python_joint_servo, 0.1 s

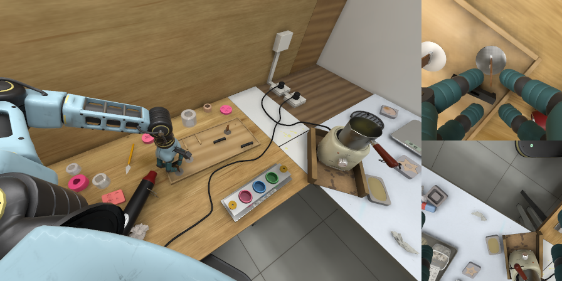R joints 35 136 -10 110 138 -104 -83, 271 -411 470, 0 0 -100, 0 100 0, 112, tips 19 -66 131, 19 66 131, -19 66 131, -19 -66 131. L joints 98 75 -127 121 -104 64 -134, 364 309 55, 0 0 -100, -100 4 0, 13, tips 18 14 131, 19 -15 131, -19 -15 131, -19 14 131. Torso joints 683. Base. Head 26 51. Camera 120 33 626, 56 27 -78, 44 -90 0
right.servo_j([0.617, 2.378, -0.166, 1.920, 2.404, -1.821, -1.440])
right.gripper.move(0.112)
right.move_thumb(0.019, -0.066, 0.131)
right.move_index(0.019, 0.066, 0.131)
right.move_middle(-0.019, 0.066, 0.131)
right.move_ring(-0.019, -0.066, 0.131)
left.servo_j([1.712, 1.301, -2.224, 2.109, -1.816, 1.113, -2.331])
left.gripper.move(0.013)
left.move_thumb(0.018, 0.014, 0.131)
left.move_index(0.019, -0.015, 0.131)
left.move_middle(-0.019, -0.015, 0.131)
left.move_ring(-0.019, 0.014, 0.131)
torso.move(0.683)
base.move(0.000, 0.000, 0.000)
head.move(0.450, 0.899)

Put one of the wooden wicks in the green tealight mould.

left.servo_j([1.714, 1.303, -2.223, 2.107, -1.813, 1.114, -2.335])
left.gripper.move(0.006)
left.move_thumb(0.018, 0.008, 0.131)
left.move_index(0.019, -0.010, 0.131)
left.move_middle(-0.019, -0.009, 0.131)
left.move_ring(-0.019, 0.009, 0.131)
